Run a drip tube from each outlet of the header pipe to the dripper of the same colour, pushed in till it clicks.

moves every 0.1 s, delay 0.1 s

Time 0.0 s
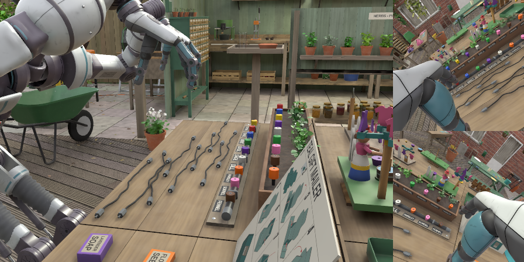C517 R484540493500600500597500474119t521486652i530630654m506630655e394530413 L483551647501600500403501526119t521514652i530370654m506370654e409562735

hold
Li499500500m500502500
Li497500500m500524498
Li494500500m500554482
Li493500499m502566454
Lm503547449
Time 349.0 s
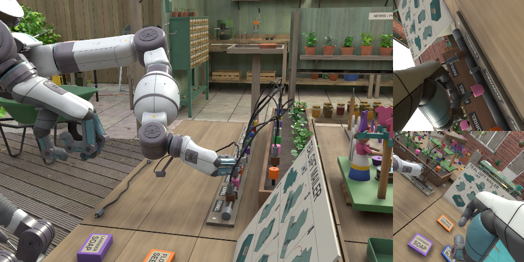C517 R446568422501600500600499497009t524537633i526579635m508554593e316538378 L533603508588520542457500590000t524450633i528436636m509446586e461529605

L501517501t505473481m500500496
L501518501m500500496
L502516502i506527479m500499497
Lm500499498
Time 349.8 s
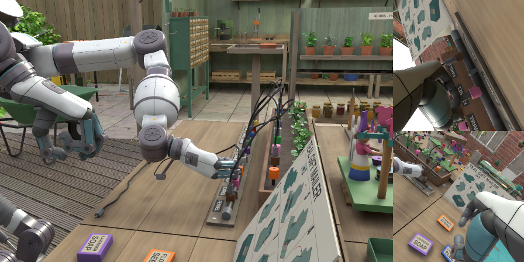C517 R446567422501600500600499497009t524537633i526579635m508554593e316538378 L533604508588520542457501590000t524450633i528435635m509444579e462531605

hold
hold
hold
hold
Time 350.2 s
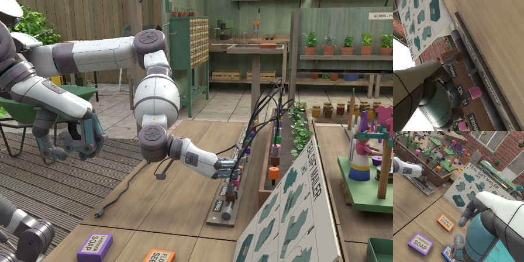C517 R446567422501600500600499497009t524537633i526579635m508554593e316538378 L533604508588520542457501590000t524450633i528435635m509444579e462531605

hold
hold
hold
hold
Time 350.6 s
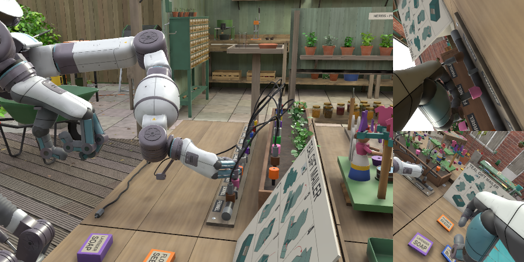C517 R446567422501600500600499497009t524537633i526579635m508554593e316538378 L533604508588520542457501590000t524450633i528435635m509444579e462531605

hold
hold
hold
hold
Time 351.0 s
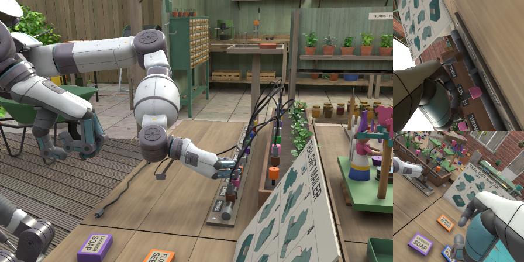C517 R446567422501600500600499497009t524537633i526579635m508554593e316538378 L533604508588520542457501590000t524450633i528435635m509444579e462531605

hold
hold
L501507502t505474482i506526479e500498499
L500500500t503482488i504518486m500501503e500495499
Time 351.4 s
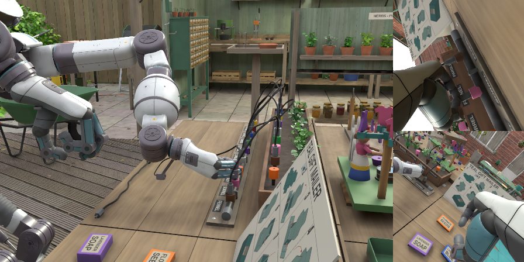C517 R446567422501600500600499497009t524537633i526579635m508554593e316538378 L533604508588521542457501590000t524450633i528435635m509444579e462531605

L500499500t501499497i500500496m500502509e499494499
R502500501e502498500 L499500500t500511500i498487499m500501509
R503499508 L493499498t500514502i498485501m500500507
R507504517500499501500 L483498494t500514502i498486501e500498496
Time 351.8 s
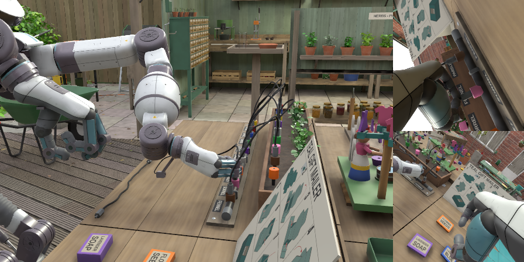C517 R447568422501600500600499497009t524537633i526579635m508554593e318538378 L533604508588521542457500590000t524455632i527428634m509446587e462530605

R515501531500497500500 L469488491t500506501i499495501m500500503e499491494
R521504544499496500500 L455487493t500501500m500500504e498488493
R525504553499495500500 L451479502498498502500t500498500i500502500e498483502
R527503556499495500500e552491505 L454468513497496505500e497476514
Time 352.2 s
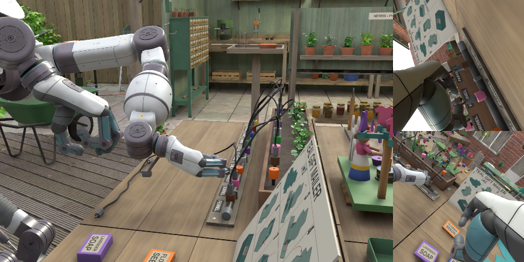C517 R452569434500600499600500501009t524537633i526579635m508554593e327536378 L521601505588521542457499590011t524464633i526419635m509446591e461527603

R526506557499494500500e552491509 L465463526497495508500e495476531
R528502557499493499500e553488511 L479452534496494509500e491469540
R526507557499492500500e555493514 L486463545495493511500e489475550
R527506556498492500500e556493516 L490469552494492511500e487482558
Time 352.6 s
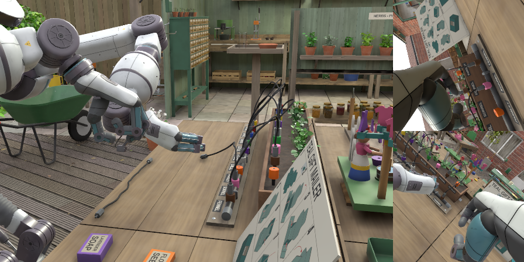C517 R464570462500600497599500511009t524537633i526579635m508554593e356531384 L504583516582533546452500587009t524463633i526420635m509446593e457514620

R527507556498492499500e554494520 L492478557493491512500e484488561
R527507557499491499500e553495523 L492483559492491512500e481494563
R526509557499491499500e552497525 L491488560492491512500e478499565
R527508556499491499500e551497528 L492489560492491513500e474502565
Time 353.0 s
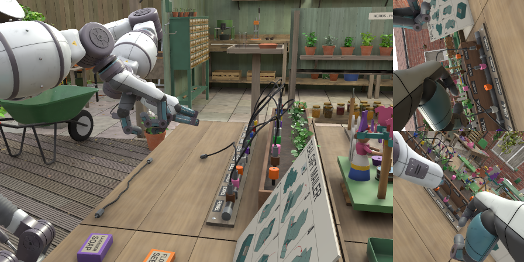C517 R474573483501600495598500522009t524537633i526579635m508554593e373529391 L500576537572549549443500582009t524463633i526420635m509446593e451511640

R526509556499491499500e549499531 L492490560491491513500e469503565
R526510555499491499500e548500533 L492491559490491513500e465505564
R526512555499492499500e546502535 L492492560489490513500e462511561
R526513555499492499500e544503538 L492493560489490512500e458515561
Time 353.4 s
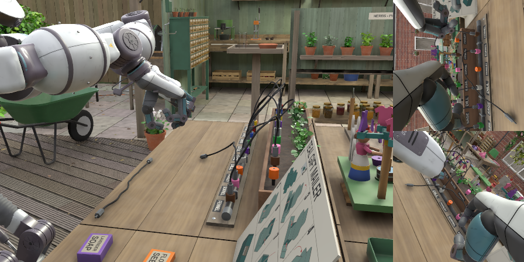C517 R485577507502600493594500535009t524537633i526579635m508554593e395528405 L495573562555567549434500575009t524463633i526420635m509446593e438512667

R526514555499492499500e542505539 L492494559488490512500e457526558
R526515554499492498500e539506541 L492494559488491512500e454531554
R526518554499492498500e536508542 L492496560488491511500e450528549
R525520553499492498500e534510543 L492495561488491510500e446522545
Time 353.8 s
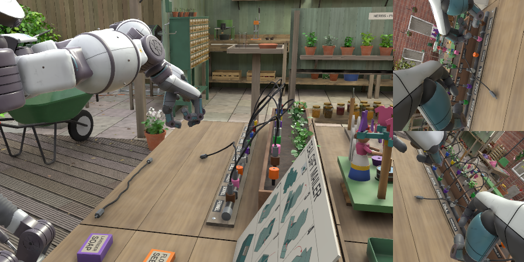C517 R497584534504600491588500547009t524537633i526579635m508554593e416531428 L489571590534585540423500564009t524463633i526420635m509446593e412525697

R525523552499493498500e532512545 L491495560488491510500
R524526550499494499500e529515545 L491496560488491510500
R523532547499495499500e525519543 L492497561488491509500
R521536543500495498500e521521540 L492497562488492508500
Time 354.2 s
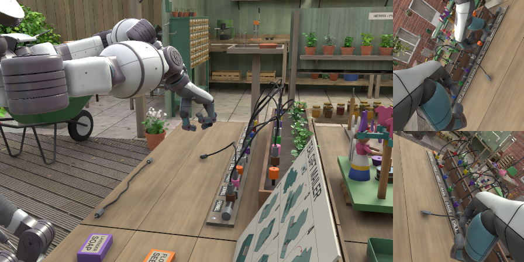C517 R505592554505599490584501555009t524537633i526579635m508554593e426535443 L484569612519594529416500555009t524463633i526420635m509446593e394532709

R517537534e515522532 L491497562489493507500
R512534523500498499500e511520525 L490497561490493506500
R507526513e505516513 L490498561490493506500e453521512
R504517507e503511508 L490499560491494505500
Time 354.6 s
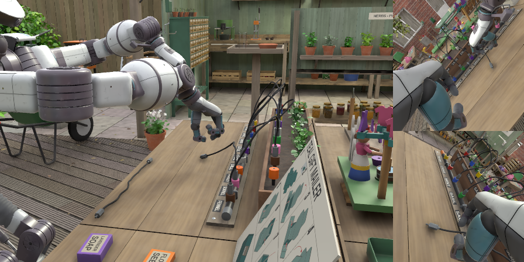C517 R513609570507599489581501559009t524537633i526579635m508554593e433545459 L478568641506599511410501544009t524463633i526420635m509446593e366546719

R502508503e501505503 L491498554493495504500
L493498545495496503500
L495499531497497502500
L497500518
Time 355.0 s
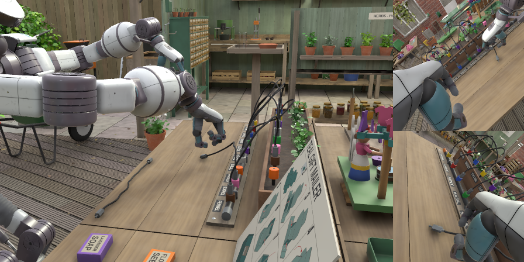C517 R513612572507599490581500559009t524537633i526579635m508554593e434546460 L474568661501600501408501538009t524463633i526420635m509446593e355551720

L499500508500500501500
L500500502500500501500
hold
hold
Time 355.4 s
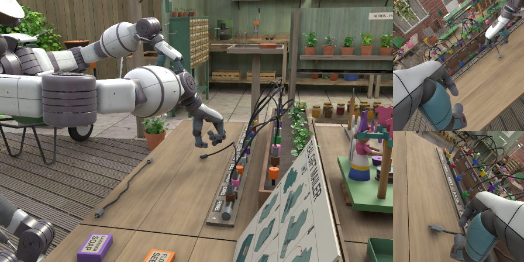C517 R514612572507599490581500559009t524537633i526579635m508554593e434546460 L473568665500600500407500537009t524463633i526420635m509446593e352551721

R498504504500499500500
R495510510500497500500
R492517515500494500500
R491521517500492500500
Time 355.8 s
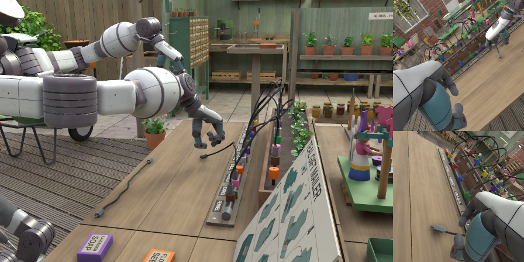C517 R512614574508599490579500561009t524537633i526579635m508554593e434547461 L473568665500600500407500537009t524463633i526420635m509446593e353551721

R492523514500493500500e501511506
R495521510500495499500
R498515504
R499511501
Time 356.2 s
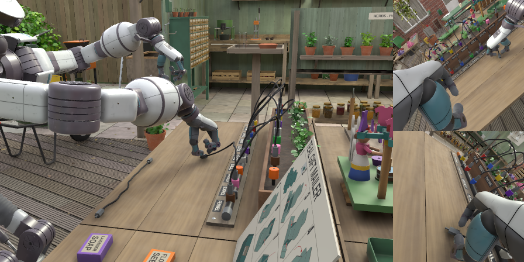C517 R509624580509599490573500569009t524537633i526579635m508554593e435553464 L473568665500600500407500537009t524463633i526420635m509446593e353551721

hold
hold
hold
R500500500t500501500i500496500
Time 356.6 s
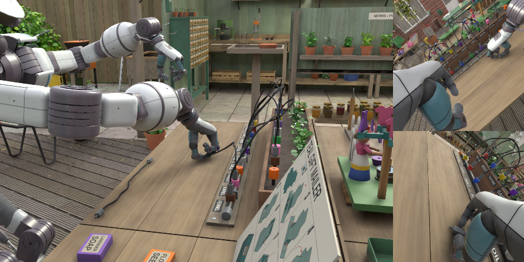C517 R509625580509599491573500569009t524537633i526579635m508554593e434554464 L473568665500600500407500537009t524463633i526420635m509446593e352551721

Rt500503500i501495500
Ri501495500
Rt500503500i501495500
Rt500503500i500495500
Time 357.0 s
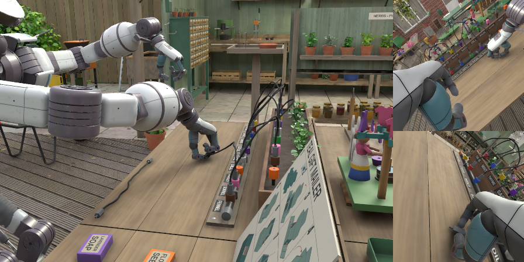C517 R509625580509599491573500569004t524540633i527574636m508554593e434554464 L473568665500600500407500537009t524463633i526420635m509446593e352551721

Rt500503500i500495500
Rt501504497i501495497
Rt502516492i503486491m500500497
Rt503525485i505477484m500499496
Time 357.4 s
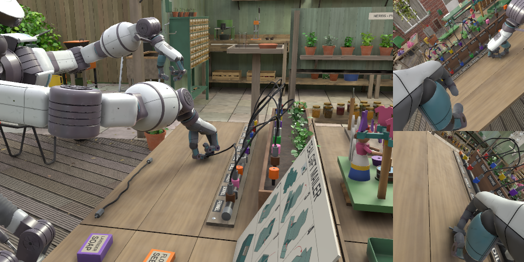C517 R509625580509599491573500568001t524541633i527571635m508554593e434554464 L473568665500600500407500537009t524463633i526420635m509446593e352551721

Rt504527484i505476483m500500496
R500499500t505528484i505475484m500500496
R500496500i505475484m500500496
R500491500m500500496
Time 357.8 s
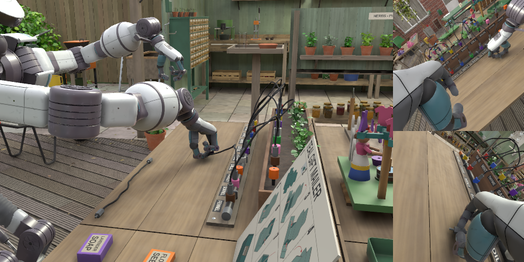C517 R509625580509599491573500568000t522543632i528569634m508554586e434554464 L473568665500600500407500537009t524463633i526420635m509446593e352551721

R500486500m500500496
R500484500
R500484500m500500496e501489500
R500487500e501490500
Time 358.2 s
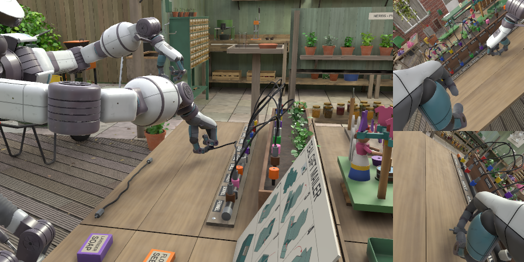C517 R509619580509599491573500569000t522543632i528569634m509554582e435550464 L473568665500600500407500537009t524463633i526420635m509446593e352551721

R500491500e500493499
R500495500t508527484m500502498
hold
R500500500
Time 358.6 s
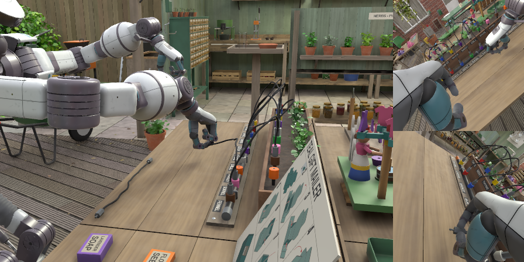C517 R509616580509599491573500569000t522543632i528569634m508556579e435548464 L473568665500600500407500537009t524463633i526420635m509446593e353551721

hold
hold
R500494497
R501486492
R502474485497500497500
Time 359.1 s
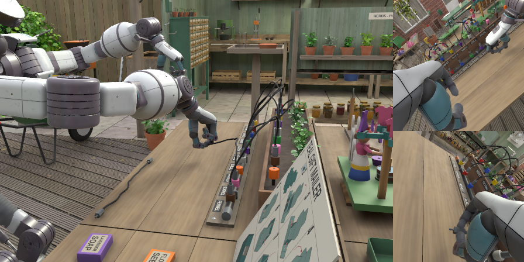C517 R509613578510599491573499569000t522543632i528569634m508556579e434547462 L473568665500600500407500537009t524463633i526420635m509446593e353551721

R502466480493500493500e496472489
R502462478489500489500e495466489
R501464478487500486500e495465492
R502468480486499484500e495466495
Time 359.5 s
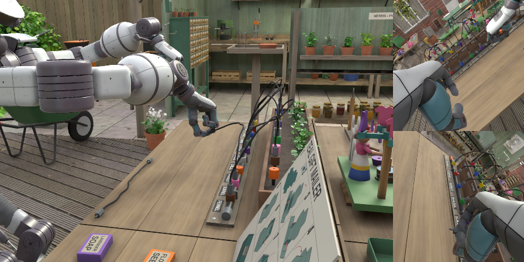C517 R511600570522596480573498569000t522543632i528569634m508556579e433538458 L473568665500600500407500537009t524463633i526420635m509446593e353551720

R503469480485499483500
R504473479485499482500
R505476478486499481500
R508480476486499481500
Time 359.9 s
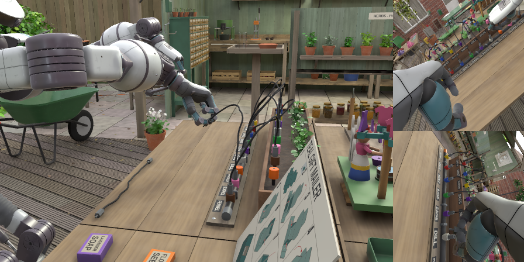C517 R514586559549578461570492571000t522543632i528569634m508556579e430524455 L473568665500600500407500537009t524463633i526420635m509446593e353551721

R511484474486499481500e495487492
R516490473487498481500e495492491
R520494472487498480500t508528484e496500491 Le500499500
R527498472488498480500e498508493
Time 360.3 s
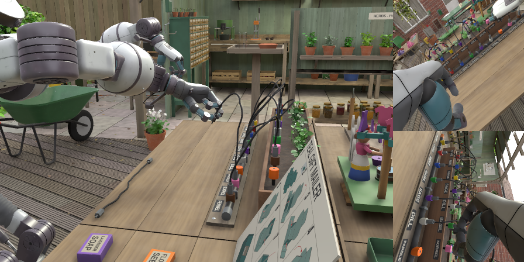C517 R522579547569552450565486575000t522543632i528569634m508556579e428521451 L473568665500600500407500537009t524463633i526420635m509446593e353551721

R532501473489497482500e499512493
R538502474491498485500e500513495
R543502474494498489500e501514497
R546503475497499494500e502512500
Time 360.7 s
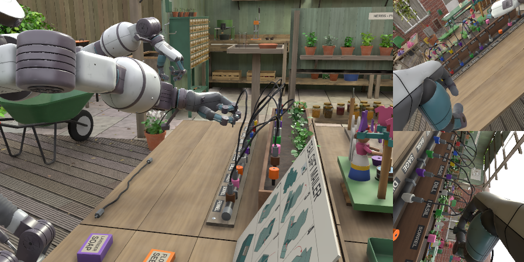C517 R538578536580529447559481579000t522543632i528569634m508556579e428526449 L473568665500600500407500537009t524463633i526420635m509446593e352551721

R548505476e503511503
R547506478e505511507
R543509480500499500500e505511508
R534513484e505515507
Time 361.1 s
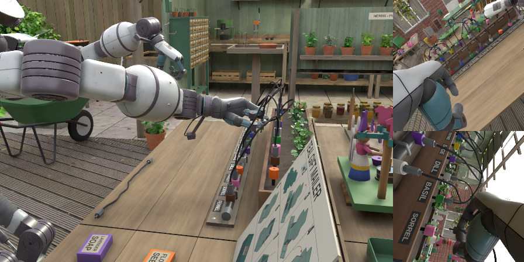C517 R556580528580527447559481579000t522543632i528569634m508556579e429529451 L473568665500600500407500537009t524463633i526420635m509446593e352551721

R525513489e504514506
R515515494e503514504
R508510497t509528483i505476484e502508503
L500500500
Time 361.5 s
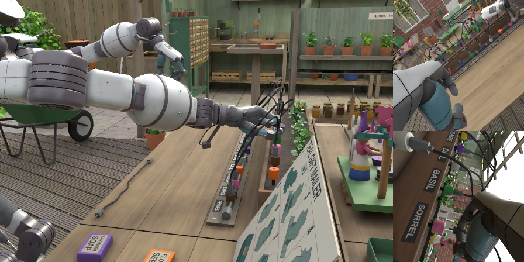C517 R566586524581527447558481579000t523543632i528569634m508556579e431535453 L473568665500600500407500537009t524463633i526420635m509446593e352551721

R500501499
hold
hold
hold
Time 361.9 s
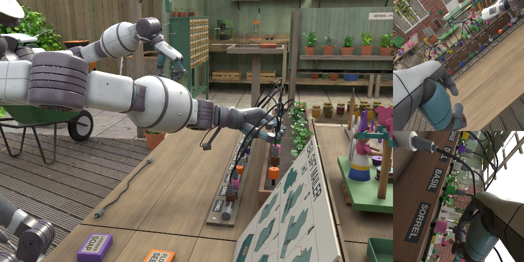C517 R566586523581527447558481579000t525543632i528569634m508556579e431536454 L473568665500600500407500537009t524463633i526420635m509446593e352551721

R499501501498500501500
R497501501496500503500
R496501501496500503500
R497500501497500503500
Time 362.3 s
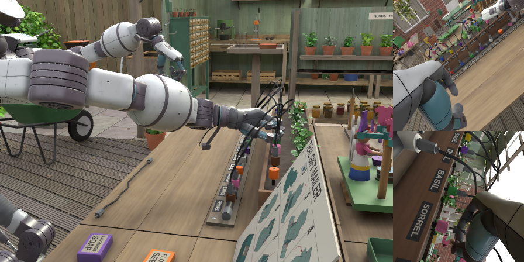C517 R565587524580526446558486580000t525543632i528569634m508556579e431533454 L473568665500600500407500537009t524463633i526420635m509446593e353551721

R498500501498500502500
hold
hold
hold
R500502500
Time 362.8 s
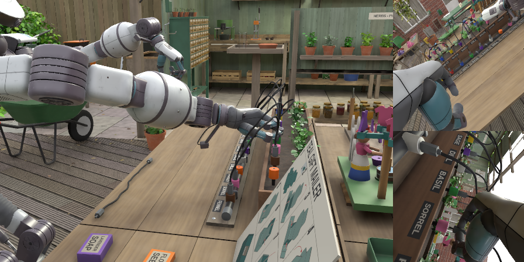C517 R564587524580527446559488580000t525543632i528569634m508556579e431532455 L473568665500600500407500537009t524463633i526420635m509446593e352551721

R500504500
R500504500
R500504500
R500504501
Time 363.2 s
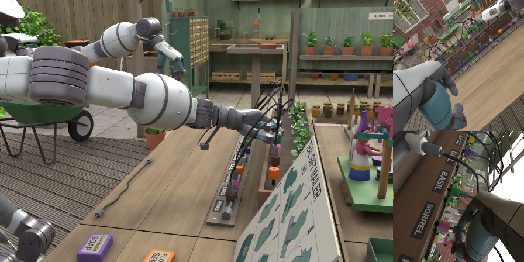C517 R564588524580527446559488580000t525543632i527569634m508556579e431533455 L473568665500600500407500537009t524463633i526420635m509446593e353551721

R500505501
R500506500
R500507500
R500508500
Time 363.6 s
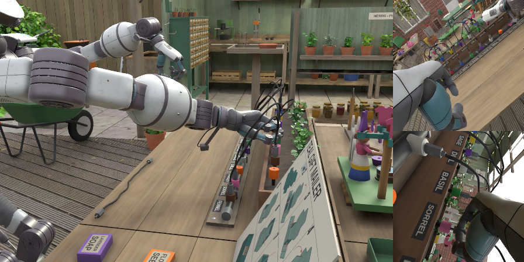C517 R564589524580527446559488580000t524543632i527570634m508556579e431534455 L473568665500600500407500537009t524463633i526420635m509446593e352551721

R500508500
R501507500
hold
hold
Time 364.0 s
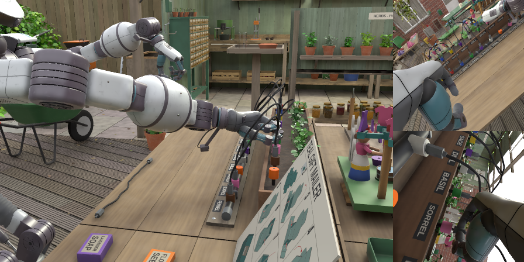C517 R564589524580527446559488580000t524543632i527570634m508556579e431535455 L473568665500600500407500537009t524463633i526420635m509446593e352551721

hold
R500505499t505516492i503485492
R499504499t500502499i500498499
R500502499t500499500i500499500
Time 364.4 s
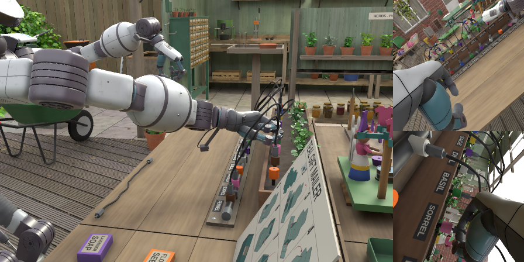C517 R564589524580527446559488580000t523543632i527570635m508556579e431534455 L473568665500600500407500537009t524463633i526420635m509446593e352551721

R500500499499500500500i500500499e499495500
R500493499496500500500t501500499i500500499e500488503
R499487499493500501500t501500499
R499485500491501501500t500496500i500503500
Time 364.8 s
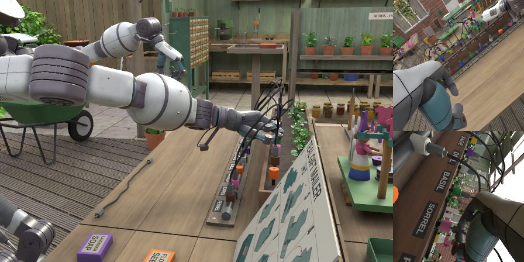C517 R564587523580525445559493581003t524541632i527572635m508556579e431530456 L473568665500600500407500537009t524463633i526420635m509446593e353551721

R499487500491501501500t500496500e499490503
R499494500t500497500i500503500m500500501
Rt500501500i499503500m500499507
R500502500500500500500t500502501m500498509
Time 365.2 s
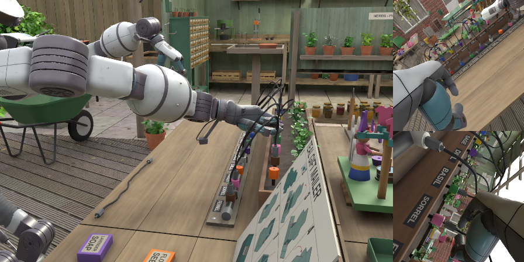C517 R564583523579520442559500581008t524537632i527575635m508556579e431528457 L473568665500600500407500537009t524463633i526420635m509446593e352551721

Rt501501501i500499501m500499512
R500500500t501503501i501496501
Rt500505500
Rt500505500i500495500
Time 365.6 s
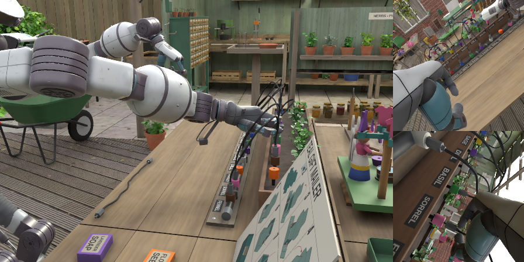C517 R564583523579520442559500581004t524540633i527574636m509554592e431528457 L473568665500600500407500537009t524463633i526420635m509446593e352551721

R500500500t500504500i500495500
Rt500503500i500495500
Rt500503500i501495500
Rt500504500i501495499
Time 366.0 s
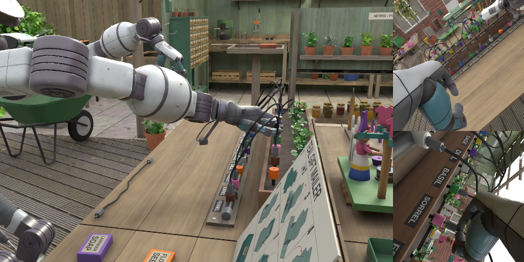C517 R564583523579520442559500581000t524545634i527568636m509554593e431528457 L473568665500600500407500537009t524463633i526420635m509446593e352551721

Rt500505500i501494499
Ri500498499
Rt501506497i501493496
Rt502517490i503483489m500500497
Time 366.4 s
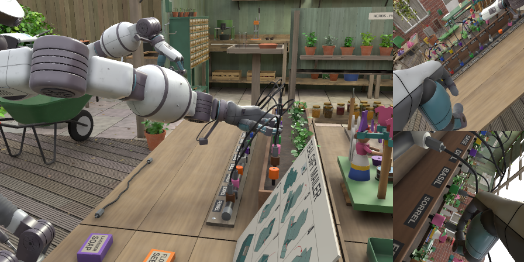C517 R564583523579520442559500581000t524547634i527567637m509554593e431528457 L473568665500600500407500537009t524463633i526420635m509446593e352551721

Rt504525484i506475482m500499496
Rm500500496
R500501500t502521487i504480486m500500496
R500503500t502517490i504483489m500500496
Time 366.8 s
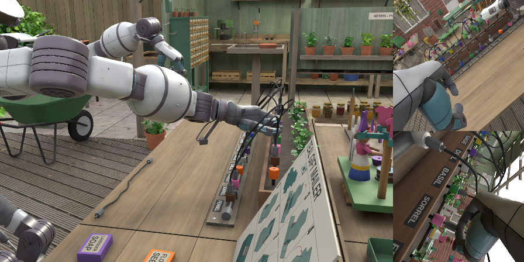C517 R564583523579520442559500581000t525548633i528565635m509554588e431528457 L473568665500600500407500537009t524463633i526420635m509446593e352551721

R500506500t501513493i503486492m500500496
R501510500t501515492i503485491m500500496
R501513500t502518490i504482489m500500496
R501515500t503521487i505480486m500500496
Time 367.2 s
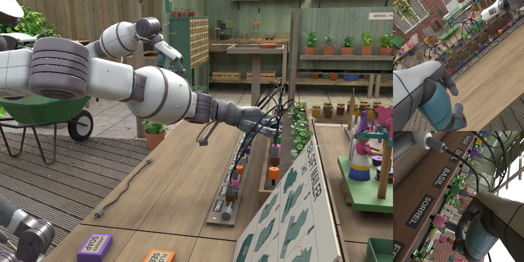C517 R564584523579520442559499581000t525548633i528565636m509554582e432530457 L472567665500600500407500537009t524463633i526420635m509446593e352551721

R502517499t503523485i505478483
R502518498t504526483i506475481m500501498
R502518498t504528481i506473479
R502515499m500501499
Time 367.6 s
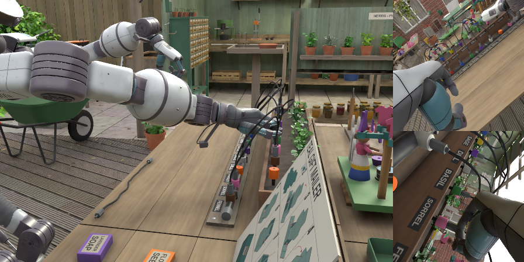C517 R564586523579520442559499581000t525549633i528565635m509555579e432531457 L472568665500600500407500537009t524463633i526420635m509446593e352551721

hold
hold
hold
R500507499t503524484i505476482m500500501e501497502
R500501500t501511492i502490492m500499506
